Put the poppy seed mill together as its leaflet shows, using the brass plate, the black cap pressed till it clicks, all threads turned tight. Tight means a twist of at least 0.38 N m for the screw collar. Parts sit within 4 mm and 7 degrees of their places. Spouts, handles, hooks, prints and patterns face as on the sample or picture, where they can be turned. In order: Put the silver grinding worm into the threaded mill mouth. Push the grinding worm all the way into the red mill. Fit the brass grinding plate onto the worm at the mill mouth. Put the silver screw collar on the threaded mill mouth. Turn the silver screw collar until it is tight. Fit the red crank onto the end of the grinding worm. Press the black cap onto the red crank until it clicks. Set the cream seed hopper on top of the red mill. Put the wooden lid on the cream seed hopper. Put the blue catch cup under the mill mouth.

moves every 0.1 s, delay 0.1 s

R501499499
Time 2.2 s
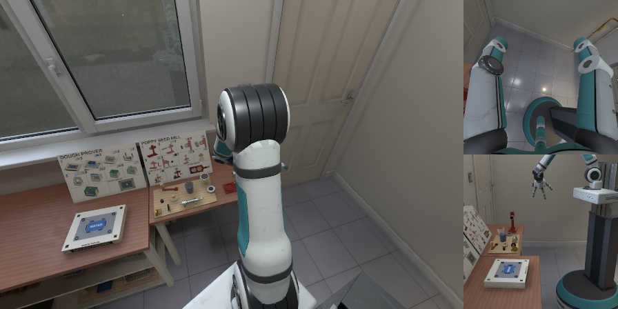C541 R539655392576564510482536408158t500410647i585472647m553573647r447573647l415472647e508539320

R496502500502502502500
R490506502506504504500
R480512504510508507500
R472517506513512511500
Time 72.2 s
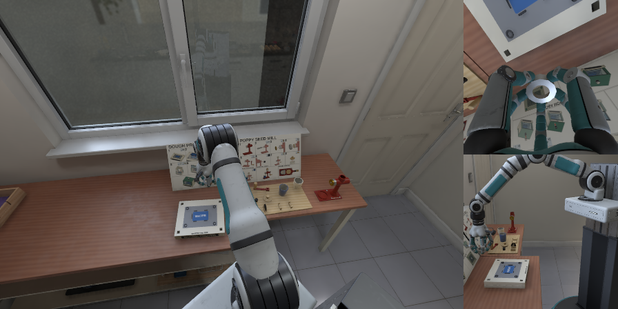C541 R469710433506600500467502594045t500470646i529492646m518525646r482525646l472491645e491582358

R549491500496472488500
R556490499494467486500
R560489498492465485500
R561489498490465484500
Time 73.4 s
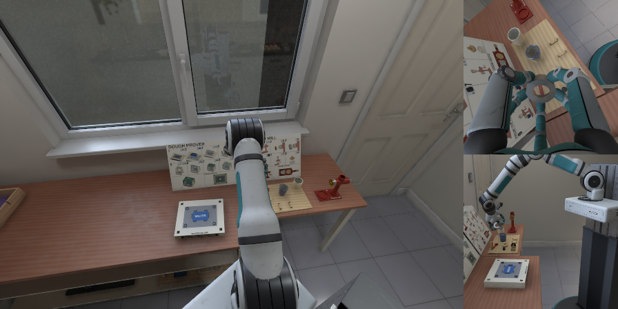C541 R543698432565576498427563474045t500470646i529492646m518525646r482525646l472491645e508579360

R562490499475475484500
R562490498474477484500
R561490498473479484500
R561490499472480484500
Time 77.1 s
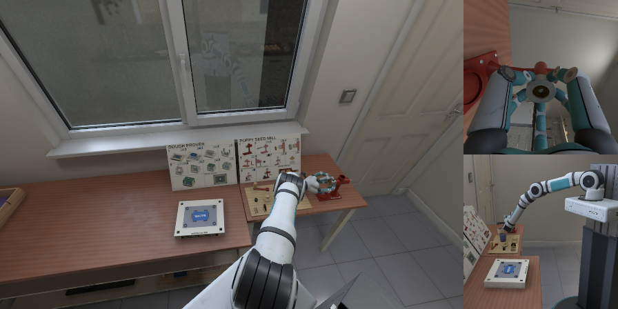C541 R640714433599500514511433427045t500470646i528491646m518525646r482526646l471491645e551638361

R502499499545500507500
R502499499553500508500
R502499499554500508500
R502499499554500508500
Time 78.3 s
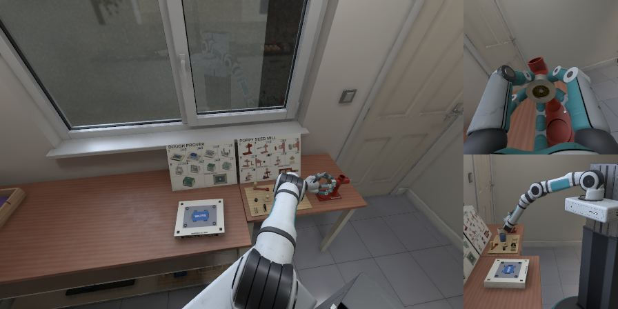C541 R640714433599500514503598482045t500470646i529491646m518525646r482525646l472491645e551638362

R502500500554500508500
R502500500554499508500
R502500500554499508500
R502500500554500508500
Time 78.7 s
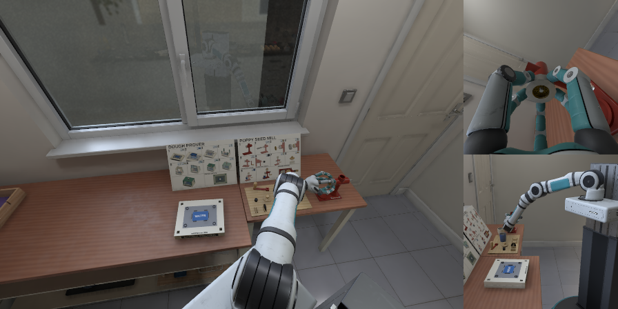C541 R640714433599500514492581558045t500470646i529491646m518524646r482525646l472490645e551638362

R502500500554500508500
R502500500554500508500
R502499500553500508500
R502499500553500508500
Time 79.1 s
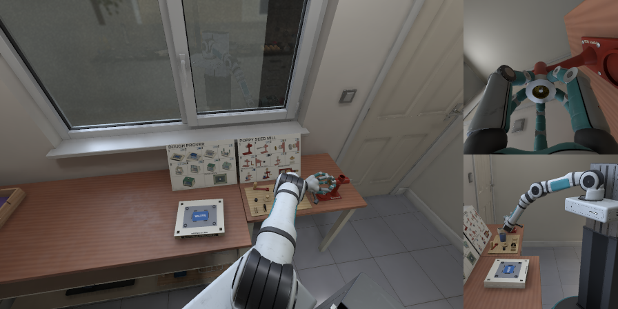C541 R640714433599500514486514598045t500470646i528491646m518524646r482525646l472490645e551638362

R502499500554500508500
R502499500555500508500
R502499500554500507500
R502499500554500507500
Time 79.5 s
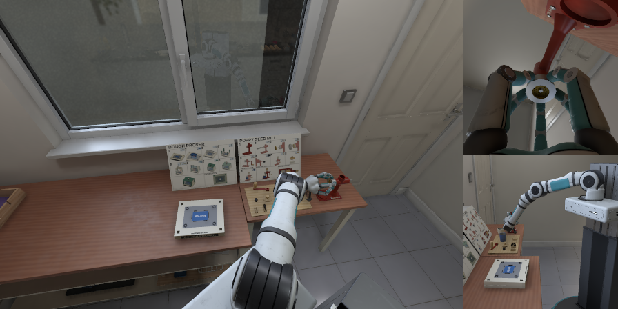C541 R640714433599500514490431572045t500470646i528491646m518525646r482525646l471490645e551638361

R502499500550500507500
R502499500532500505500
hold
hold
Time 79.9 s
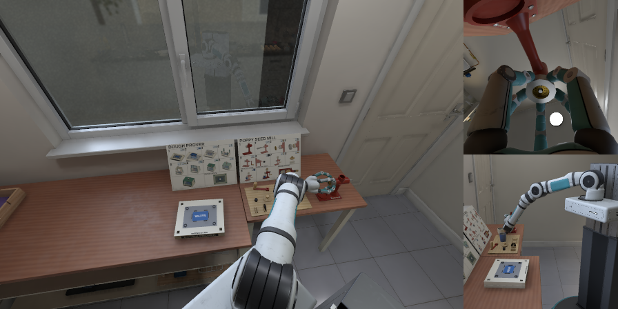C541 R640714433599500514497403524045t500470646i528491646m518525646r481525646l471491645e551638361

R502499499501500500500
hold
hold
R500499499
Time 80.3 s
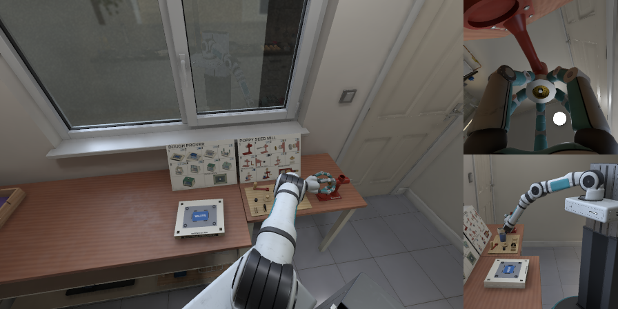C541 R640714433599500515497402522045t500470646i528491646m518525646r482525646l471491645e551638361

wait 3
R500498499
hold
Rt501527485i461510473r527472477l536511476
hold
Rt501526486i462510475m475470475r524472478l534511478
R500499499t500513495i480505491m486484491r513486492l518506492
Rt500499500i499500500m500499500r500499500l501500500
Ri501500500m500501500r500501500l500499500
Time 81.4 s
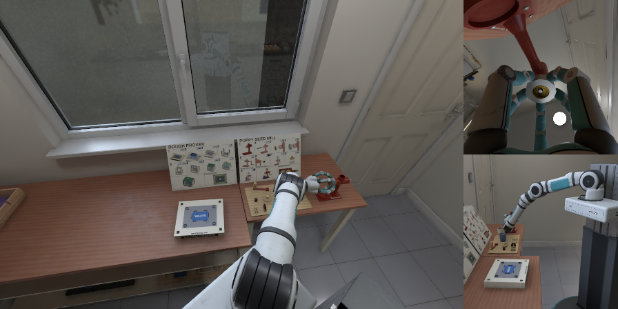C541 R640714433599500515497402522046t500469646i529491646m518525646r481525646l471491646e551638361

hold
R500499499t500500499i500500499m500500499r500500499l500500499
Rt500499500i501500500m500501500r500501500
Rt500496500i504498500m503504500r498503500l496499500
Rt500495500i506498500m503505500r498504500l495498500
Ri505498500m503504500r498504500l495498500
Rt500498500i502499500m501501500r499502500l498499500
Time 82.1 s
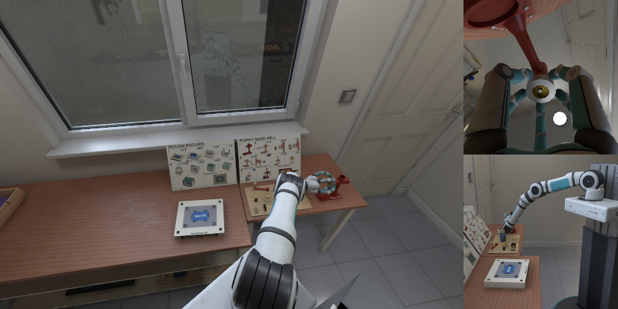C541 R640714433599500514497402522056t500464646i534490647m521529646r479529646l467489646e551638361

R501499499487500498500
R502499499466500495500l500500501
R502499499453500493500
R501499499449500493500
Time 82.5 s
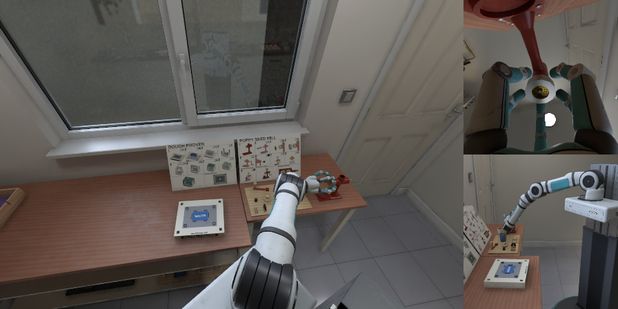C541 R640714433599500514494410544060t500462646i536489647m522530646r478531646l464488646e551638361

R500499499448500493500
R500498499448500492500
R500499499449500492500
R500499498449500493500
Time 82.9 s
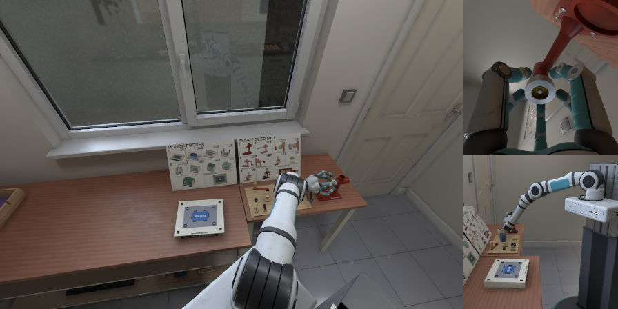C541 R641714433599500514486477596060t500462646i536489647m522530646r478531646l464488647e551639361

R499499498449500493500
R499498499449500492500
R500499499448500492500
R500499499448500492500
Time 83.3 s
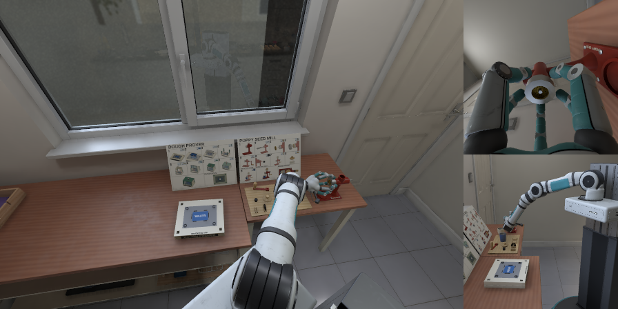C541 R641714433599500514487543589060t500462646i536489647m522530646r478531646l464488647e551638361

R500499499449500493500
R500499499449500493500
R500498499449500492500
R499499499449499492500
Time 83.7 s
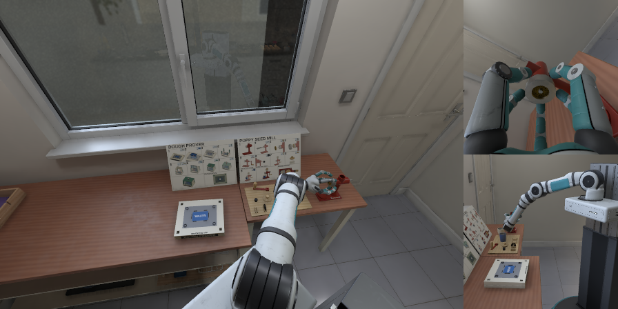C541 R641714433599500514496597523060t500462646i536489647m522530646r478531646l464488647e551639361

R499499499449499493500
R500498498448500493500
R500499498448500492500
R500499499449500492500
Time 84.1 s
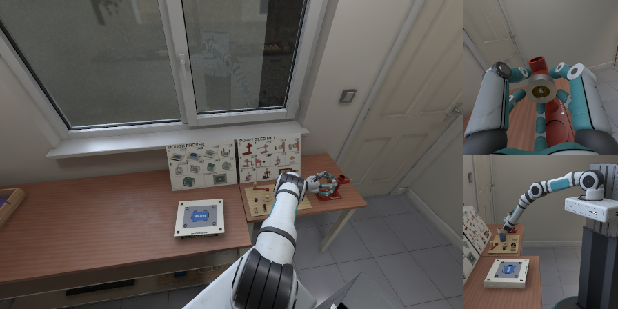C541 R641714433599501514507585449060t500462646i536489647m522530646r478531646l464488647e551638361

R500499499449500492500
R500498499449500492500
R500498499449500493500
R500499499448500493500
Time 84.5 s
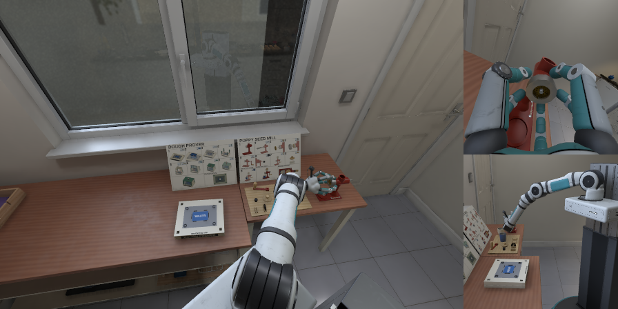C541 R641714433599500514514534407060t500462646i536489647m522530646r478531646l464488647e551639361

R499499499448500492500
R499499499449499492500
R500498499449500493500
R500498498457500494500
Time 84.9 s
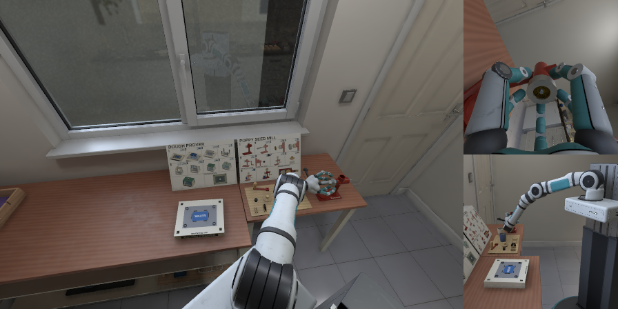C541 R641714433599500515513457410060t500462646i536489647m522530646r478531646l464488647e551639361

R500499498476500497500
R500499499493500499500
hold
hold
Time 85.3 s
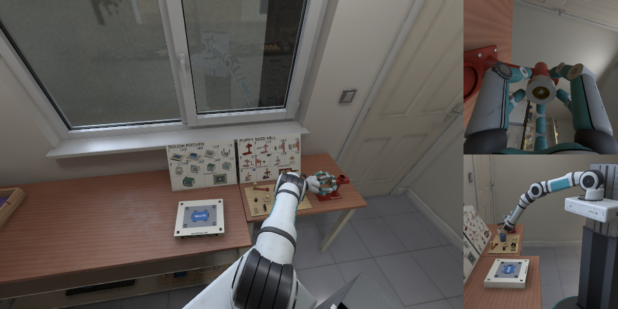C541 R641714433599500514510425435060t500462646i536489647m522530646r478531646l464488647e551638361

Rt500502500i497501500m499498500r501499500l503501500
Rt500504500i495501500m497496500r502497500l505502500
Rl505502500
Rt500504501i495501500m497496500r502497501l505502500
Rt500504501i495502500m497496500r502497501l505502500
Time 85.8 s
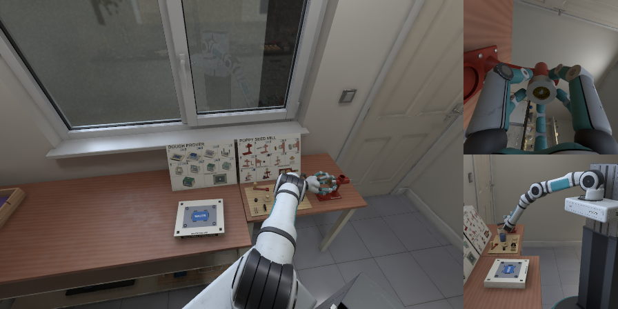C541 R641714433599500514510425434053t500466646i532489647m520527647r479528646l468490647e551638361

Rt500504500i499500500m500501500r503497500l505502500
Rt500506500m500501500r501499500l501500500
Rt500504499i493502498m496495498r504495498l506502498
Rt500516493i475508488m485479489r514480489l523508488
Rt500527484i462513475m476467476r523468476l537512475
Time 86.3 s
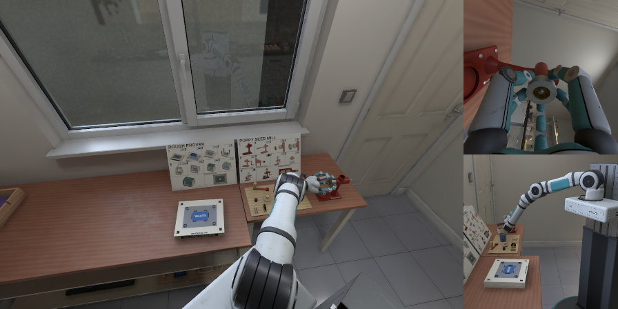C541 R641714433599500514510425434048t500470647i531490647m519527647r481527647l471490647e551638361

Rt500531480i457514468m474463469r526464469l542514468
Ri458514469r526465470l541514469
Ri458513470
Rr525465471l540514470
hold
R499498499508500501500
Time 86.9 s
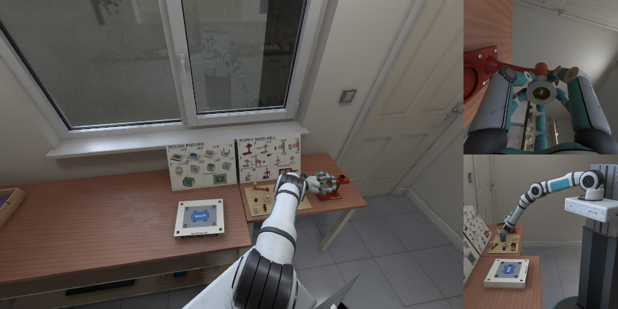C541 R641714433599500514510425434045t500471646i529491646m519525646r481526646l472491646e551639361

R499498499528500504500
R499498498545500507500
R499498498551500508500
R499498498552500508500
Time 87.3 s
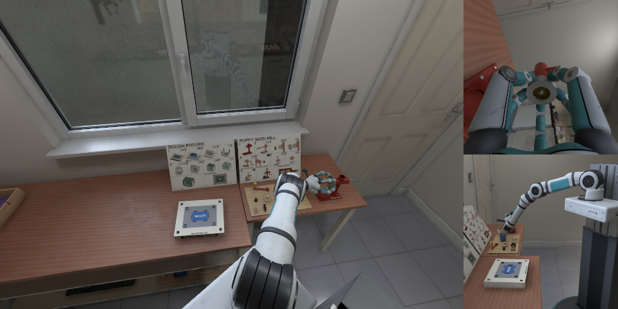C541 R641714433599500515514463408045t500471646i529491646m519525646r481525646l472491646e551638361

R499499498552500508500
R499499498552500508500t500530482m473465470r526466472
R499499498552500508500
R499499498552500508500
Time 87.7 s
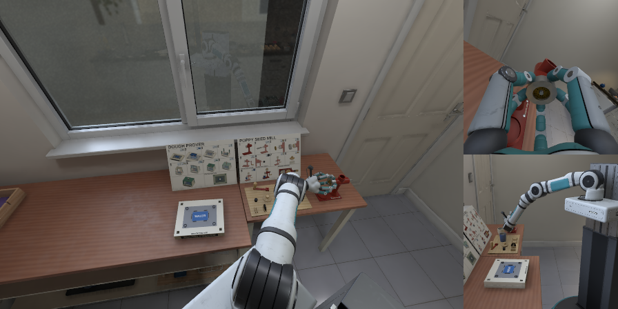C541 R641714433599500515514539409045t500471646i529491646m519525646r482526646l472491646e551638361

R499500498553500508500
R499500498553500508500
R499500498552500508500
R499500498552500508500
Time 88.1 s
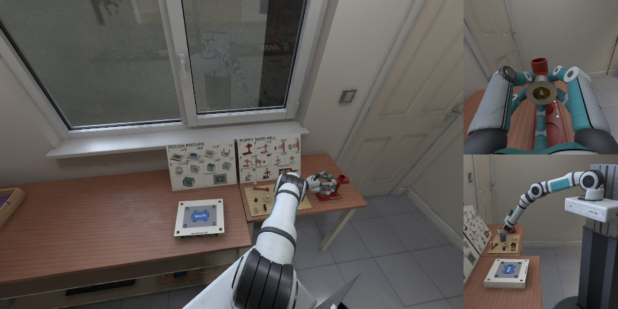C541 R641714433599500515504596472045t500471646i529491646m519525646r482526646l472491646e551638361

R499501498552500508500
R499501498552500508500
R499501499552500508500
R499501499552500508500
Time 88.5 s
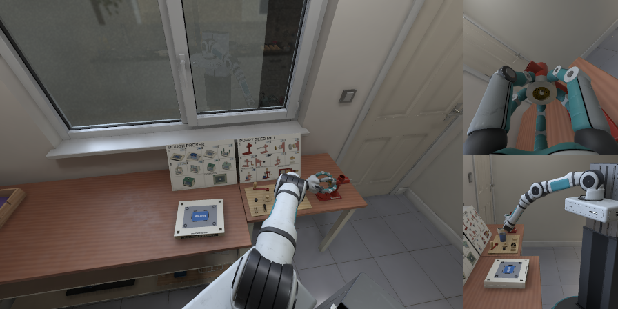C541 R641714433599500514495592539045t500471646i529491646m519525646r482526646l472491646e551638361

R499501499552500508500
R499501499552500508500
R499501500552500508500
R499501500552500507500
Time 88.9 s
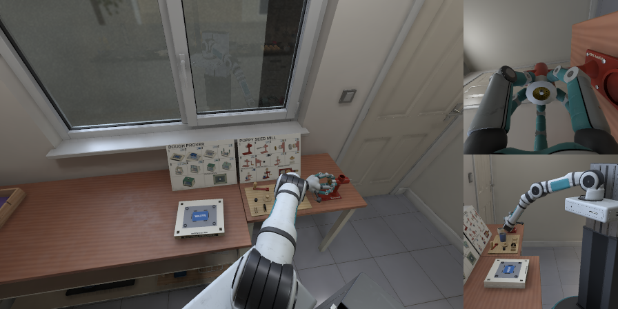C541 R641714433599500514487529595045t500471646i529491646m519525646r482526646l472491646e551638361

R499500500552499507500
R499500500552499508500
R499500500552500508500
R499499501552500508500
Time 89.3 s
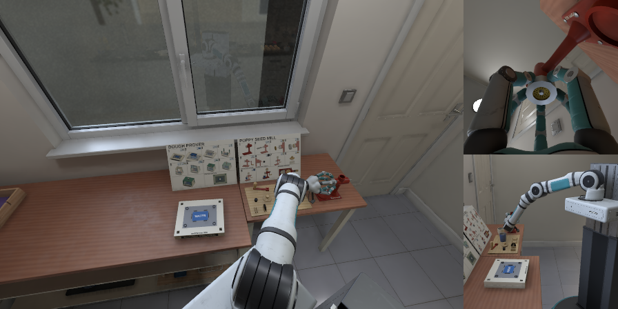C541 R642714433599500514487462591045t500471646i529491646m519525646r482526646l472491646e551638361

R499499501552500508500
R499499500552500508500
R499499500549500507500
R499499500531500504500
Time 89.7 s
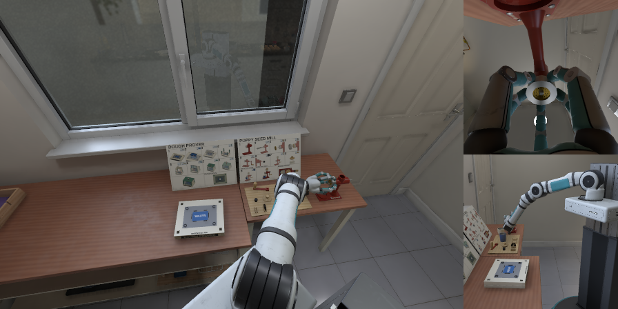C541 R641714433599500514496405531045t500471646i529491646m519525646r482526646l472491646e551639361

hold
R499498500502500500500
hold
hold
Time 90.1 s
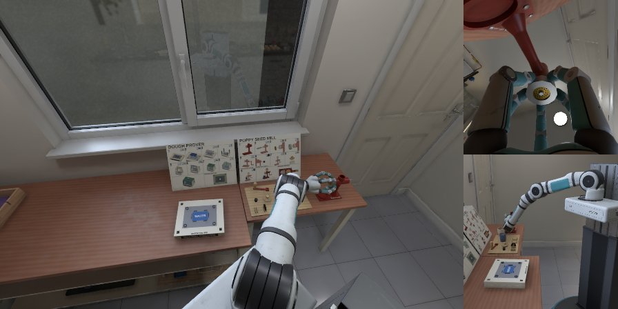C541 R641714433599500514497402521045t500471646i529491646m519525646r482526646l472491646e551639361

Rt500523488i466510480m478472480r521473481l532511480
Rt500508496i487504495m492489495r508490495l512504495
Rt500499500i500500501m500500501r500500501l500500501
Ri501500500m500501500r499500500l499500500
Rr500500499
Rt500500499i500500499m500500499r500500499l500500499
Rt500498499i502500499m502502499r499502499l499500499
Rt500494500i505499500m504504500r498504500l495498500
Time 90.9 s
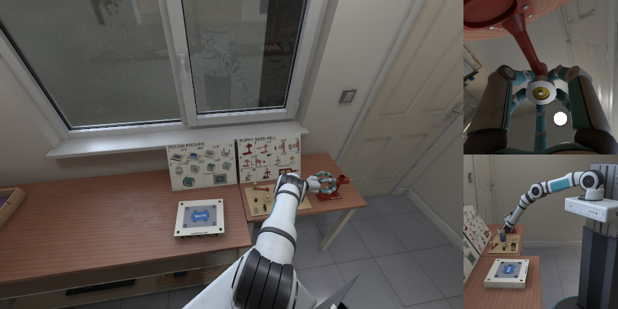C541 R641714433599500514497402521050t500469646i531490647m520527647r480528646l469490647e551639361

Rt500493500i505498500m503504500r497505500l494498499
Rt500496500m501502500r498503500
Rt500499500i501499500r500500501l498500500
Rr501499500
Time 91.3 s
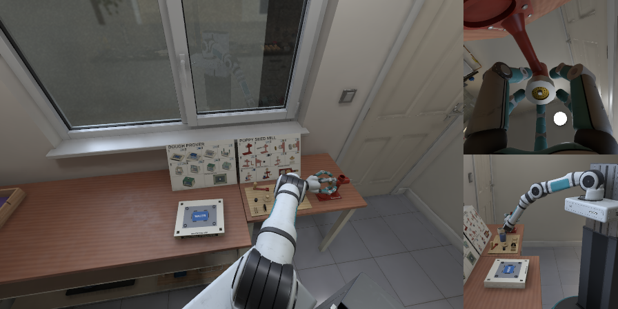C541 R641714433599500514497402521061t500462646i536489647m523531646r477532646l464488646e551639361

R500498499496500500500
R499498499479500497500
R499498499460500494500
R500499498450500493500
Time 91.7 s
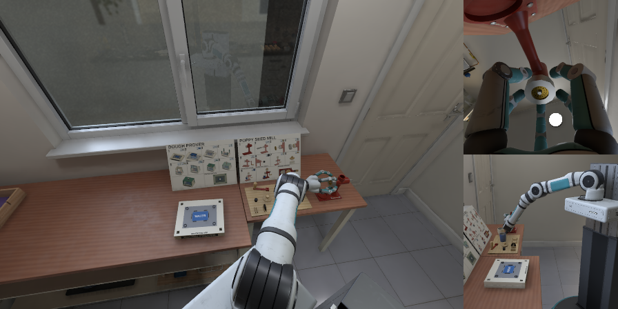C541 R641714433599500514494409542059t500463646i536488647m522530646r478531646l464489646e551639361

R500499498449500493500
R500499499449500492500
R500499499448500492500
R500499499448500493500
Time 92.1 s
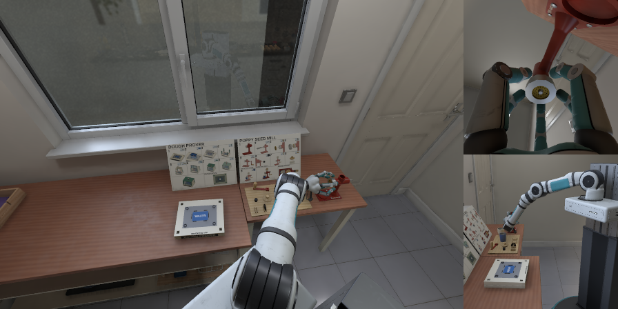C541 R641714433599500514486465593059t500463646i536488647m522530646r478531646l464489646e551639361

R500499499449500493500
R499499499449500492500
R499499498449500492500
R500498499449500492500
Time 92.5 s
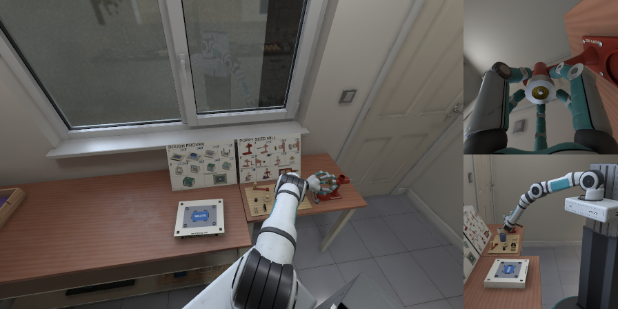C541 R641714433599500514487541590059t500463646i536488647m522530646r478531646l464489646e551639361

R500498499448500493500
R500499499448500493500
R500499499449500492500
R499499498449500492500
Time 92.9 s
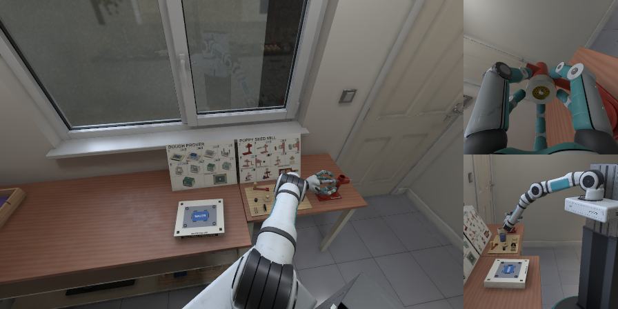C541 R641714433599501514493590544059t500463646i536488647m522530646r478531646l464489646e551638361

R499499499449500493500
R500498499449500493500
R500499499448500492500
R500498499448500492500
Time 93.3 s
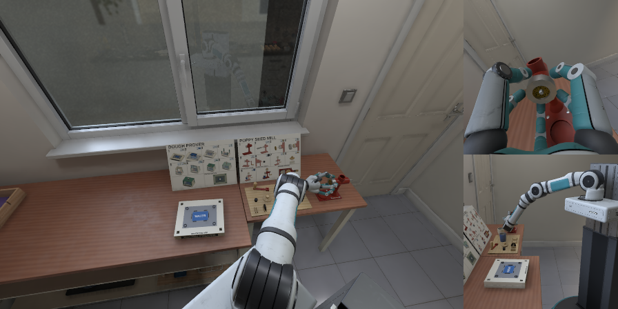C541 R641714433599500514504595469059t500463646i536488647m522530646r478531646l464489646e551639361

R500499499449500493500
R500498499449500493500
R500499499448499493500
R499499499448499493500
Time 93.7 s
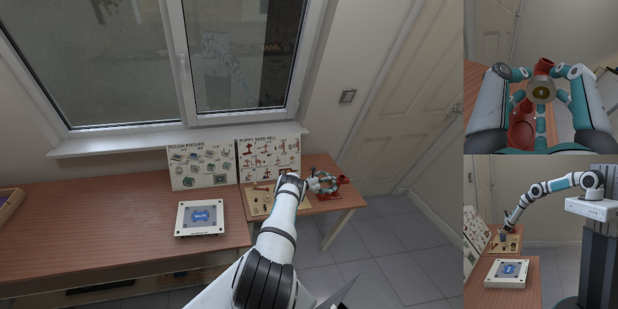C541 R641714433599500514512545411059t500463646i536488647m522530646r478531646l464489646e551639361

R500499498449500492500
R500499498449500492500
R500499499449500493500
R500498499449500493500
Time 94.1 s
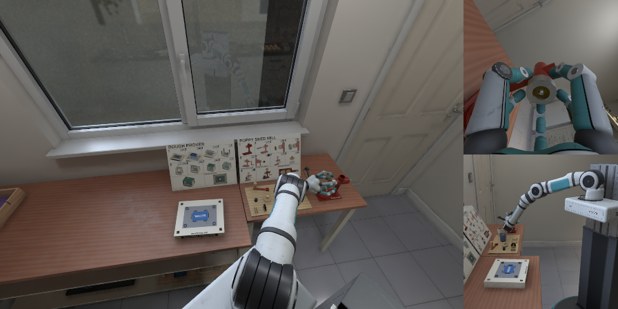C541 R641714433599500514514469406059t500463646i536488647m522530646r478531646l464489646e551639361

R499498499464500495500
R499498499485500498500
hold
hold
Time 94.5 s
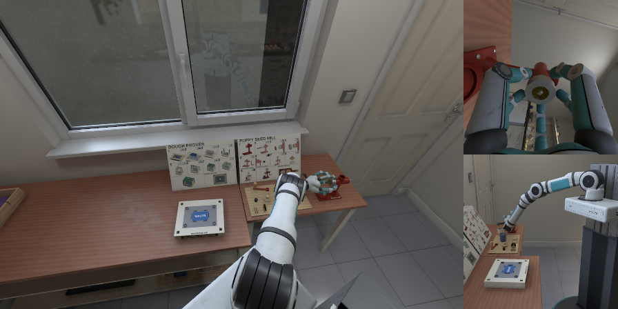C541 R641714433599500514510425434059t500463646i536488647m522530646r478531646l464489646e551638361

Rt500501500i498501500m499499500r501498500l502500500
Rt500504500i495502500m497497500r502496500l505501500
hold
Rt500504500i495501500m498496500r502496500l504501500
Rt500504500i495501500m498496500r503497500l504502500
